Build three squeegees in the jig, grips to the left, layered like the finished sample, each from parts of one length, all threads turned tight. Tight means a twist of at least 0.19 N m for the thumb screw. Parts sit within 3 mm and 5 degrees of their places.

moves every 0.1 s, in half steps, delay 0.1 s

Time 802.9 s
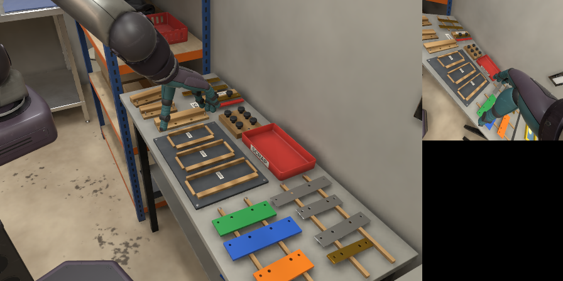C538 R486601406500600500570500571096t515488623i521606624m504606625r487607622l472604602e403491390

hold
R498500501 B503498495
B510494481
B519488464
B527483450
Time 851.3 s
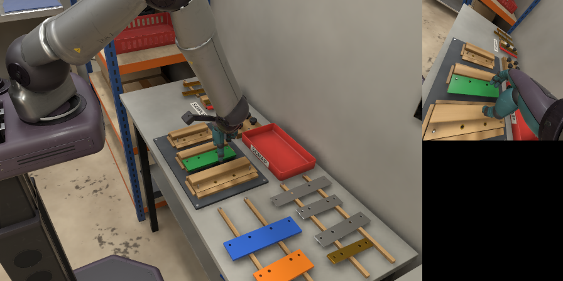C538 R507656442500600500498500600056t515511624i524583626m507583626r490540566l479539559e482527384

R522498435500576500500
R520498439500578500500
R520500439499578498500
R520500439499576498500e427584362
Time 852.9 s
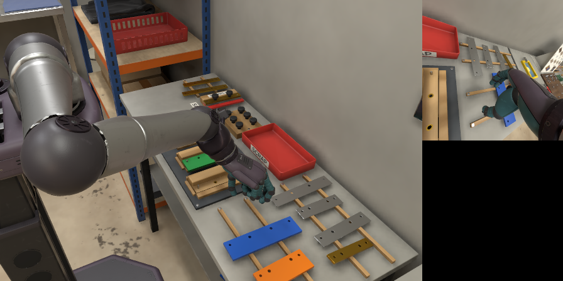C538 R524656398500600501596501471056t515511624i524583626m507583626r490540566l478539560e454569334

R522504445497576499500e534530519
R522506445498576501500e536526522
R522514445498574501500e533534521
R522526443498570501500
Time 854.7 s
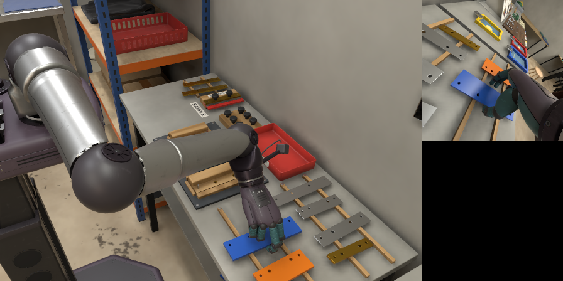C538 R531667378499600500542500409056t515511624i524583626m507583626r490540566l478539560e463584340

R498502501
R498500501
Rt500505500i500495500m500495500
hold
Rt500505500i500495500m500495500
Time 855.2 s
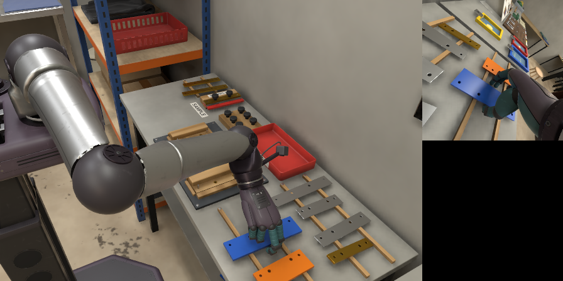C538 R531668378499600500542500409055t515512624i524582626m507582626r490540566l478539560e463585340

Rt500504500i500495500m500494500
Rt500499500i500499500m500499500
Rt500505499i500498499m500498499r500500499l500500499
Rt500512498i500496499m500496498r500500497l500500497
Rt501516498i499494499m499494498l501500497
Rt501514498i499493499r500500497
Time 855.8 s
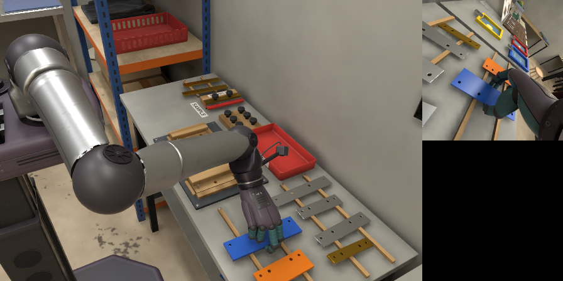C538 R531668378499600500542500409047t515516624i524577625m507577625r490540565l478539559e463585340

Rt501514498i499492499m499492498r500500497l501501498
Rl501501498
Rr500500497l500500498
Rr500500497l500500498
hold
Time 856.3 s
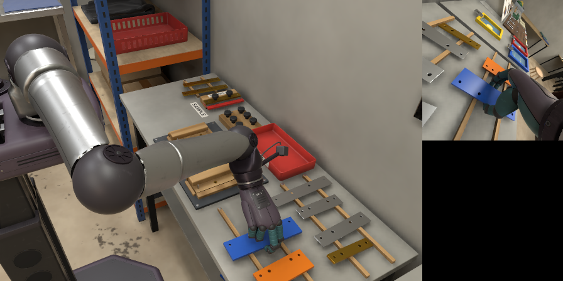C538 R531668378499600500542500409045t515516624i523577625m506577625r490540561l479540555e463585340

Rm500493499r500501497l500501498
hold
R497486502
R496468505r500501499l500501498
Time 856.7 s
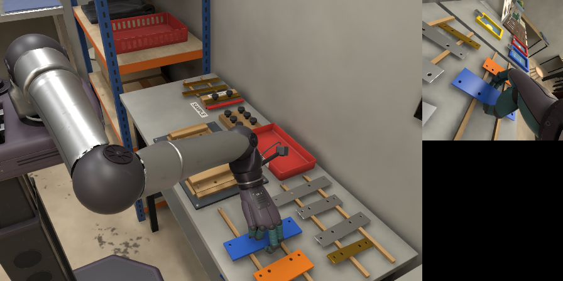C538 R531668378499600500542500409046t515516624i523577625m506577625r490541557l478541552e463585340

R490448521502500499500
R479436545503500501500e506478501
R466442572506498501500r499501499
R458460594507498503500
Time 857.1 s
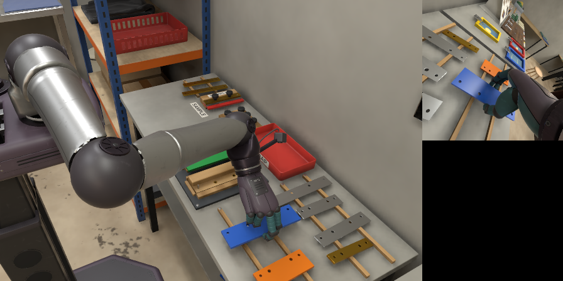C538 R529660382500600501542501409046t515516624i523577625m506577625r490541557l478542551e463581339

R454480606509496506500e536516529
R452492610510496505500
R451498611512496507500
R451500611512496507500e552498547
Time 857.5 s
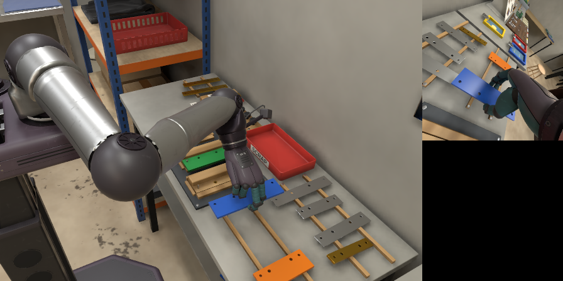C538 R522656401497600507544507411045t515516624i523577625m506577625r490542556l478542551e468583344

R453506604510496505500e553496552
R459512591508498505500e549496549
R466520572507498503500e541494545
R477526549e532494539
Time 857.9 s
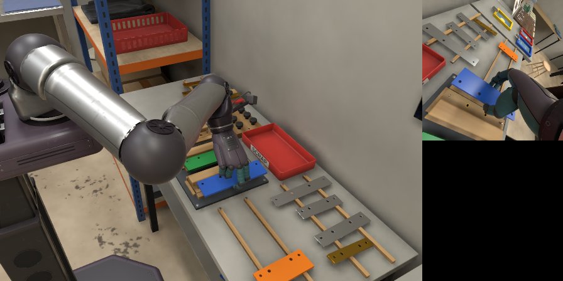C538 R514658419494599512546514412045t515516624i523577625m506577625r490542556l478542551e477583352

R484524527e520494523
R492516510501500502500e509502513
hold
R498500501
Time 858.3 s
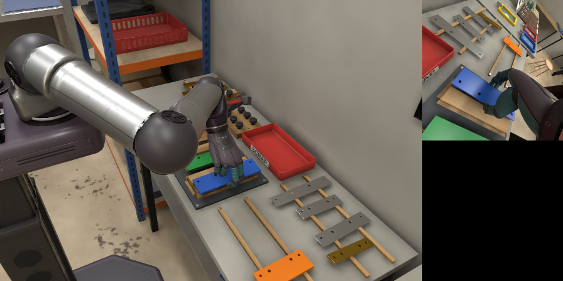C538 R512662424493599514546515412045t515516624i523577625m506577625r490542556l478542551e482582357

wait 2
R499500498498500501500
R499504498
R499506498
hold
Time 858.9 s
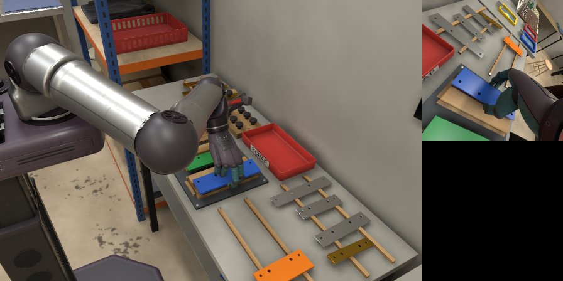C538 R512662424492599513546515412045t515516624i523577625m506577625r490542556l478542551e482583358

R497502499
hold
hold
hold
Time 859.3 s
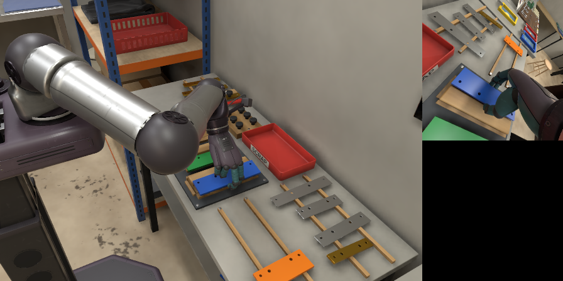C538 R512663424492599513546515412045t515516624i523577625m506577625r490542556l478542551e482583358

Rt500507499i500496500m500496499
Rt499500500i500499500m500499500
Rt500498500i500502500m500502500
Rt500496500i500504500m500505500
Ri500505500
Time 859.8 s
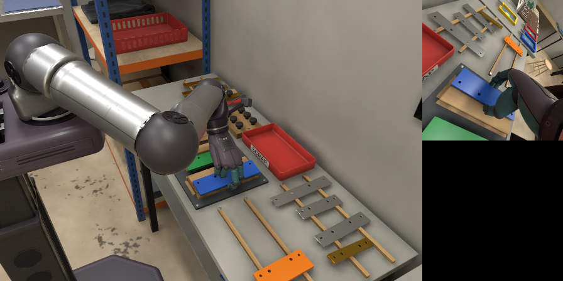C538 R512663424492599513546515412049t515514624i523578625m506578626r490542556l478542551e482583358

Ri500503500
Rr500498503l500499501
Rr500499506l501498505
Rr500499505l500498504
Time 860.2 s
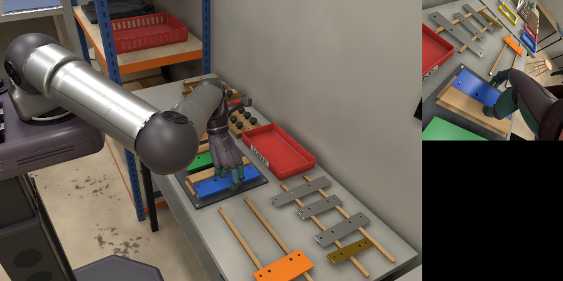C538 R512663424492599513546515412055t515512624i523582625m506582625r490541557l478541551e482583358

Rl501499506
R499486496497500499500r500500502
R504466488493500497500r500500502l501499504
R508456476487500492500r500500502l500500502
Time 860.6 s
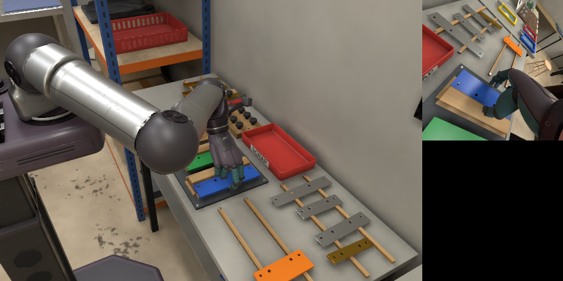C538 R512662424492599512546514412055t515512624i523582625m506582625r490540562l479540558e482583358

R514462460480500487500r500500502e511438510
R513476461480500487500r500500502l500500501e513442516
R509488473485500491500r500500502e510456512
Re505486508
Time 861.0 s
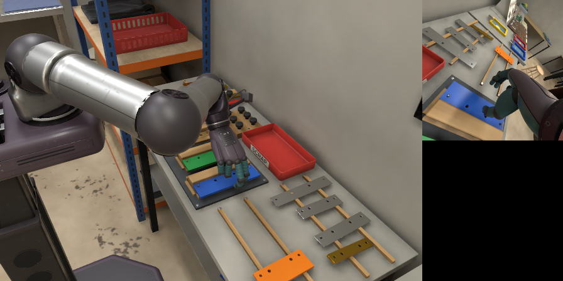C538 R515656417499600502546502411055t515512624i523582625m506582625r490540565l478539559e483574359

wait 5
R497500499
hold
hold
R507500478t500499500i500501500m500501500
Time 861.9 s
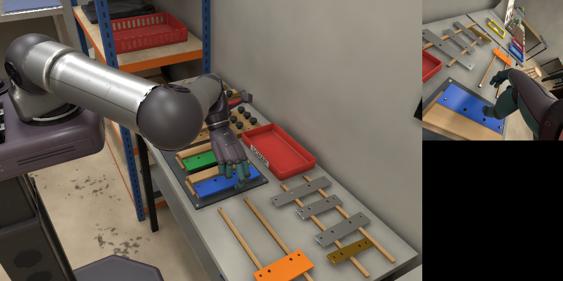C538 R515656416500600499546499411055t515512624i523582625m506582625r490540566l478539560e484572360

R517500453
R529498424
R537498407e449474440
R542498396e442476437
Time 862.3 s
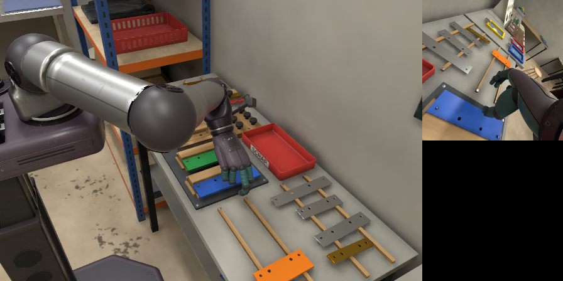C538 R518656409500600499546499411057t515511624i523583625m506583625r490540566l478539560e481569355

R544498392502498499500e442478444
R545498390e444476451
R545498390500498500500e448482457
R544498388e448486460
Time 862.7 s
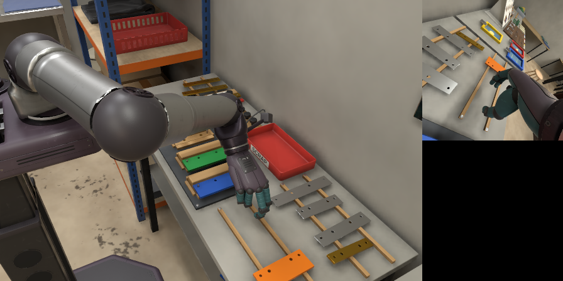C538 R526656391500600500547500412057t515511624i523583625m506583625r490540566l478539560e471565345

R545498390e455488467
R543502391e461492473
R542506396500498500500e465500475
R537520409
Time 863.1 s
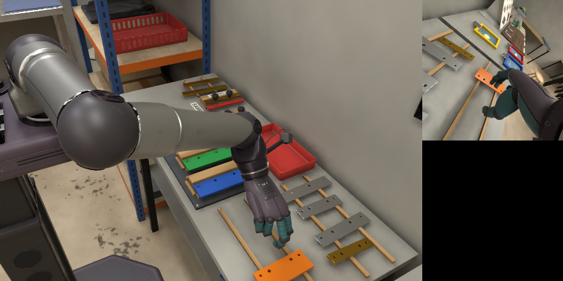C538 R534656371499600500547500412057t515511624i523583625m506583625r490540566l478539560e463563340

R527534428
R517542453
R508540476
R502526492
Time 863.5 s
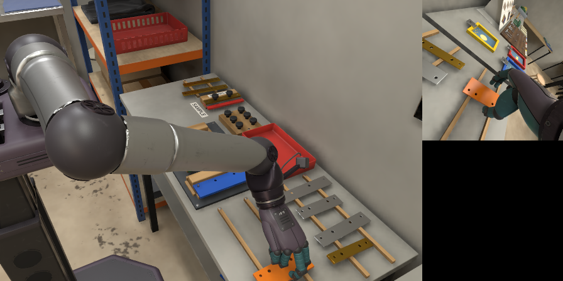C538 R540662357499600501548501412057t515511624i523583625m506583625r490540566l478539560e460566337

hold
hold
hold
hold
hold
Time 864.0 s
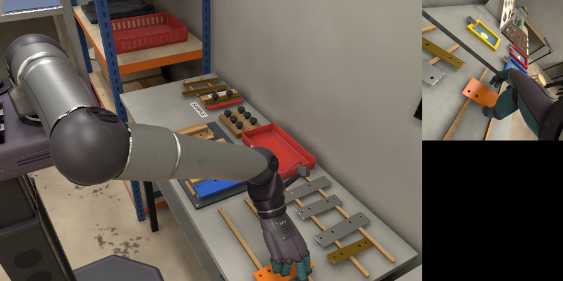C538 R540665355499600500548501412057t515511624i523583625m506583625r490540566l478539560e460568338

hold
R499496503
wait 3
R496502501
R493508500
R493514500501500497500
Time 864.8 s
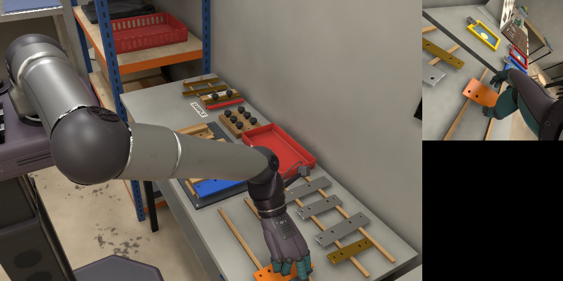C538 R540665356499600500548501412057t515511624i523583625m506583625r490540566l478539560e461568338

R496516501
R497514502
R498508501500500500500e499514498
R498504501
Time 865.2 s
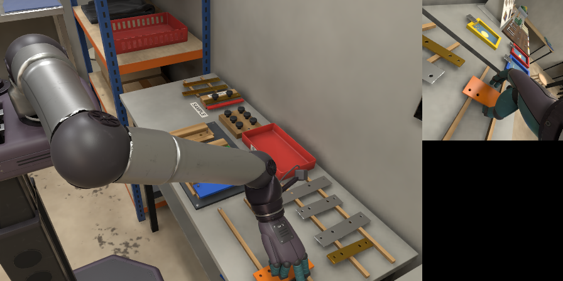C538 R540668355500600501548500412057t515511624i523583625m506583625r490540566l478539560e461569338

hold
hold
Rt500505500i500495500m500495500
hold
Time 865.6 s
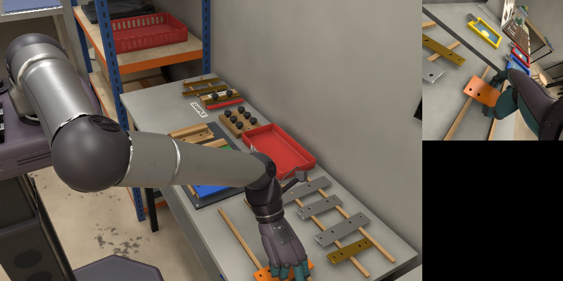C538 R540668355500600501548500412057t515511624i523583625m506583625r490540566l478539560e460571337

Rt500505500i500495500m500495500
Rt500504500i500495500m500495500
Rt500499500i500495500m500495500
Rt500503500i500499500m500498499
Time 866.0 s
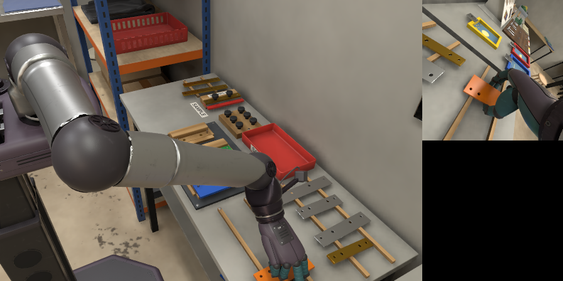C538 R540668355500600501548500412048t515515624i524578625m506578626r490540566l478539560e460571337

Rt501510499i500498500m500497499r500500498l501500498
Rt501517498i500496499m500496498r500500497
Rm500495499l501500497
Rt501515498i499492499m500492498r500500497l501500497
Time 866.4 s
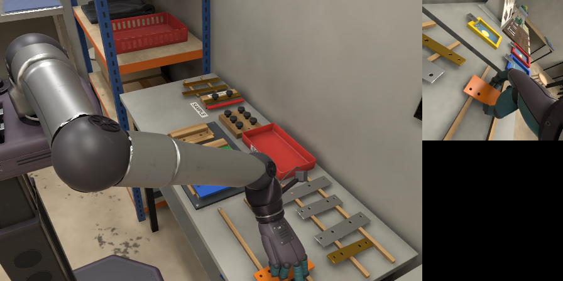C538 R540668355500600501548500412046t515516624i524577625m506577625r490540564l479539558e460571337

Rr500500497
Rl501500498
Rr500500497l500500498
hold
Rr500501497l500500498
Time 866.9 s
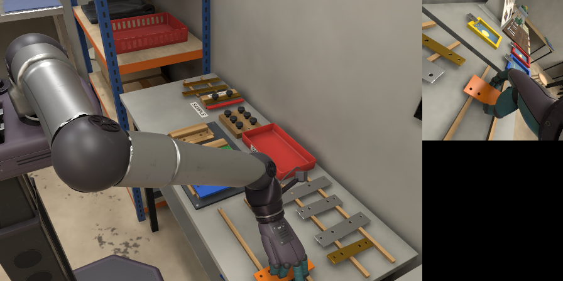C538 R540668355500600501548500412045t515516624i523577625m506577625r490540560l479539554e460571337

hold
R497494502r500501498l500501498
R494474506
R491452515
R480436542r500501499l500501499
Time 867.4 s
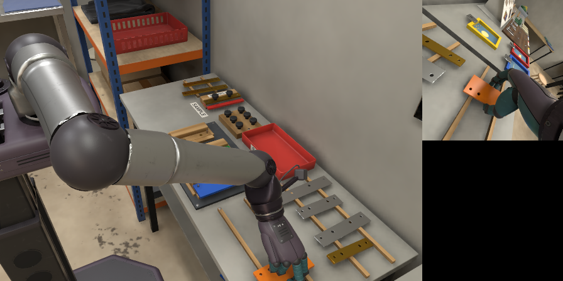C538 R540666356500600501548500412045t515516624i523577625m506577625r490541557l478540552e460570337

R466436572e504462507
R455454599501500502500e511476510
R447476613504500502500r499502499l500501500e523494516
R444492620e534506523
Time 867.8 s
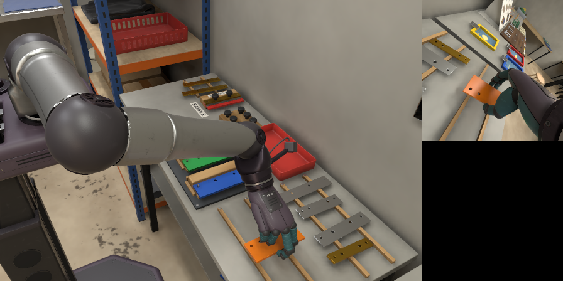C538 R534657369500600501548501412045t515516624i523577625m506577625r490542556l478541551e460563338

R443496621504502502500e544510531
R443498621505502504500e549514535
R443500621e551520538
R443500621505500504500e555528548
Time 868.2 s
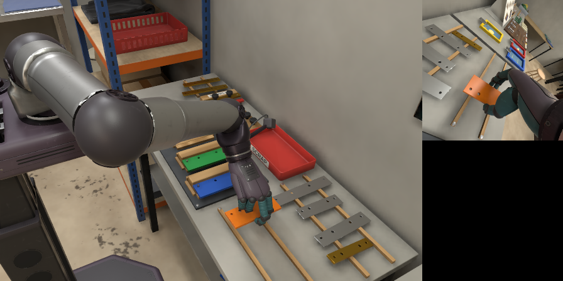C538 R524656390499600504547504412045t515516624i523577625m506577625r489543556l478542551e467565343

R441500622e557532551
R443498621504502502500
R443498621506502501500
R443500621507502503500
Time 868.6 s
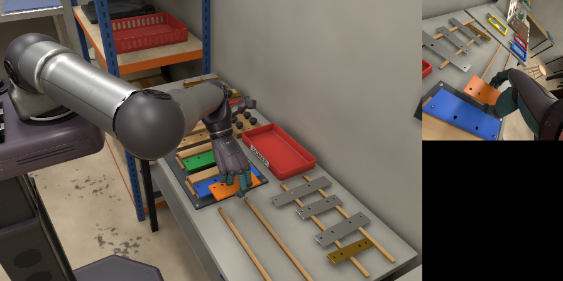C538 R514656412498600506547506412045t515516624i523577625m506577625r489543556l478542551e478570352

R441498622
R441498622505500504500
R442498619504500502500
R442500619504500502500
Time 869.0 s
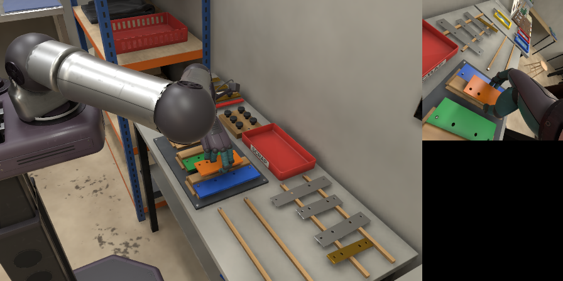C538 R504656434496600509546510412045t515516624i523577625m506577625r489543556l478542551e489574367

R442500619504502502500
R444500620505502504500
R445500617
R450506607504500502500
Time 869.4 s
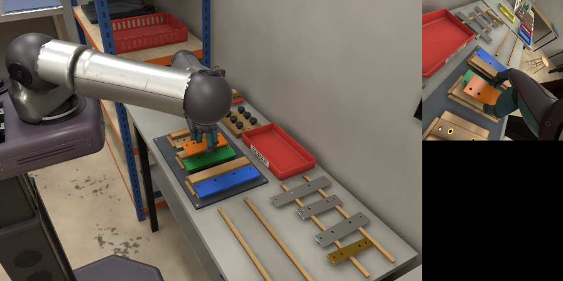C538 R495656456495599511545512411045t515516624i523577625m506577625r489543556l478542551e497579387

R455514592
R466524565503500501500
R477528541
R489522519e507412562
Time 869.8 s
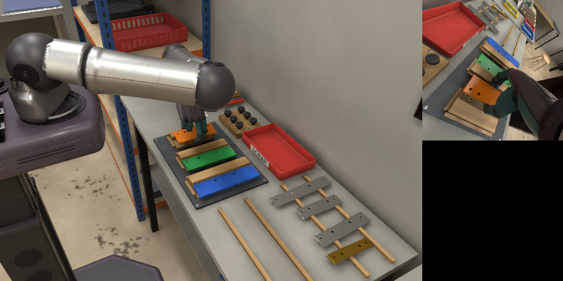C538 R487659471494599512545514412045t515516624i523577625m506577625r489543556l478542551e500583405

hold
hold
hold
hold
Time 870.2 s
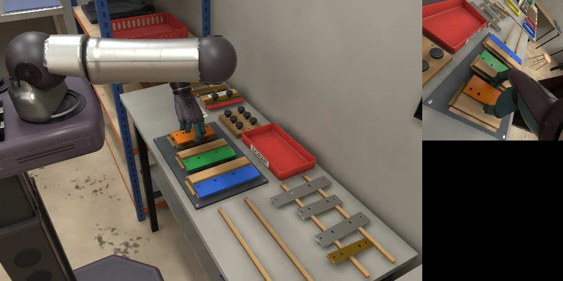C538 R487662473494599513545514412045t515516624i523577625m506577625r489543556l478542551e501573413

R501500497502500499500
R502504496
hold
R501504497
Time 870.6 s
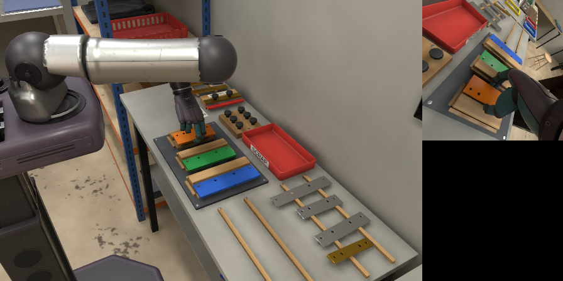C538 R487662473495599513545514412045t515516624i523577625m506577625r489543556l478542551e501573413

hold
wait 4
R499500498
R499500496
hold
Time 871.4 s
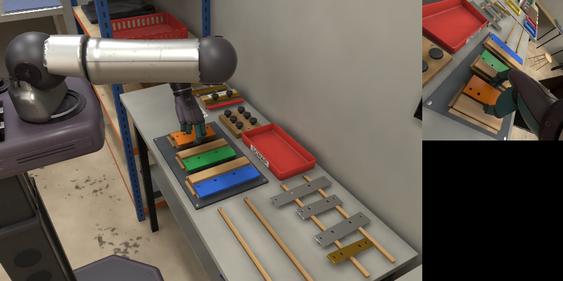C538 R487663473495599514545514412045t515516624i523577625m506577625r489543556l478542551e501573413

hold
R499498498
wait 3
R498496501
hold
R498498501
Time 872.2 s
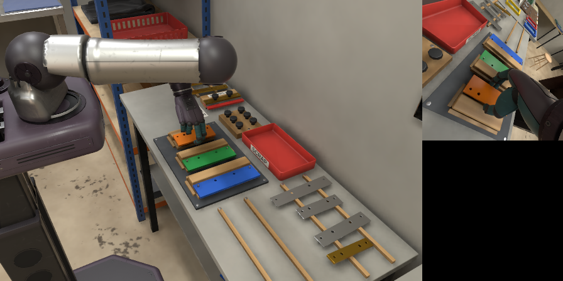C538 R487663472495599514545515412045t515516624i523577625m506577625r489543556l478542551e501573413

hold
hold
Rt500508499i500496499m500496499
Rt501500500i500499500m500499500
Rt500498500i500502500m500502500
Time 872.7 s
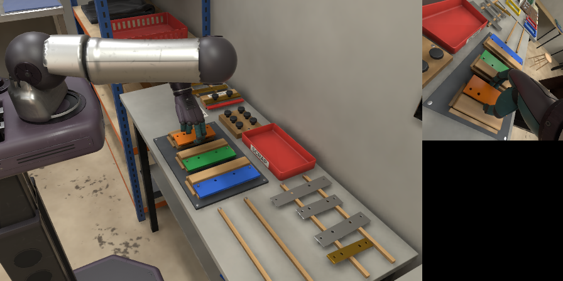C538 R487663473495599514545514412046t515516624i524577625m506577625r489543556l478542551e501573413

Rt500496500i500504500m500504500
Rt500496500i500505500m500505500
Rt500497500r500499501l500500501
Rr500498504l501498503
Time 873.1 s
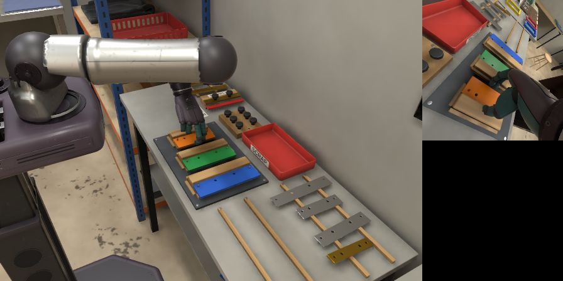C538 R487663473495599514545515412053t515512624i524580625m506580625r489543556l478542551e501573413

Rr500499503l500499503
Rr500498506l501498505
Rr500499504
R501486494498500497500r500500504l500500503
